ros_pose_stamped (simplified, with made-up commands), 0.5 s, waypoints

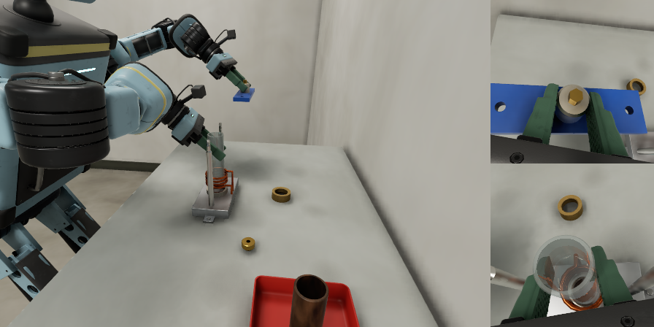R 499 4 988, 72 12 -68, 17 -99 0, 39. L 529 264 1105, 75 -13 -65, -17 -98 -1, 29. Base. Camera 636 -626 1251, -11 90 -42, 99 12 1
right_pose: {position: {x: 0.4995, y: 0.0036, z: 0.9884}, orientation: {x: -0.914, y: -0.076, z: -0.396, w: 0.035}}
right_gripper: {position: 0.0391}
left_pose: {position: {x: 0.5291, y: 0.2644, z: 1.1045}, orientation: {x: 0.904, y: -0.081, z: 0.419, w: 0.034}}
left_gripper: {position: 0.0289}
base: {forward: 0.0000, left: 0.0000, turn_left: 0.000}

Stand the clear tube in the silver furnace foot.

right_pose: {position: {x: 0.4995, y: 0.0033, z: 0.9587}, orientation: {x: -0.914, y: -0.076, z: -0.396, w: 0.036}}
right_gripper: {position: 0.0007}
left_pose: {position: {x: 0.5286, y: 0.2642, z: 1.1058}, orientation: {x: 0.903, y: -0.081, z: 0.420, w: 0.034}}
left_gripper: {position: 0.0005}
base: {forward: 0.0001, left: -0.0001, turn_left: 0.000}
